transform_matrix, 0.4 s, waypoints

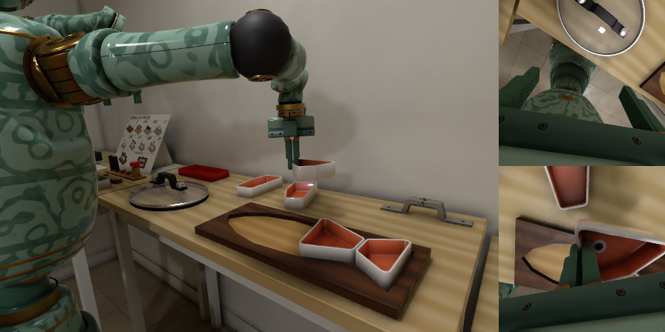R 385 -521 140, 0 -2 -100, 17 -99 2, 4. L 348 -18 331, 0 0 -100, 0 -100 0, 110. Base. Camera -314 -704 309, 89 39 -23, 39 -92 -7
right matrix: 0.985 0.172 0.000 0.385 0.172 -0.985 -0.017 -0.521 -0.003 0.016 -1.000 0.140; gripper: 0.004
left matrix: 1.000 0.000 -0.002 0.348 0.000 -1.000 0.001 -0.018 -0.002 -0.001 -1.000 0.331; gripper: 0.110
base: 0.000 0.000 0.000

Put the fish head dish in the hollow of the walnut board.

right matrix: 0.897 -0.443 -0.005 0.358 -0.443 -0.897 -0.009 -0.467 0.000 0.011 -1.000 0.135; gripper: 0.000
left matrix: 1.000 0.000 -0.001 0.348 0.000 -1.000 0.000 -0.018 -0.001 0.000 -1.000 0.331
